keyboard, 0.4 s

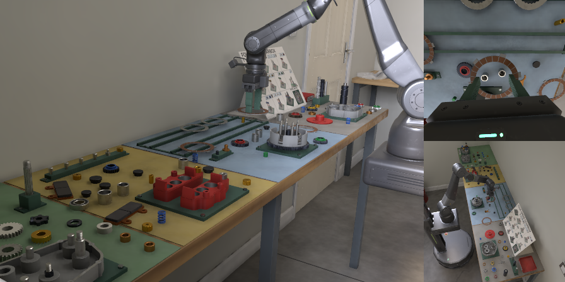R 152 327 1574, -1 100 0, 46 0 89, 64. Base. Camera 1283, 1 27 96, 100 -3 0

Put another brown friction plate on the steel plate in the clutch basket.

> d57 r14 s65 e6 z6
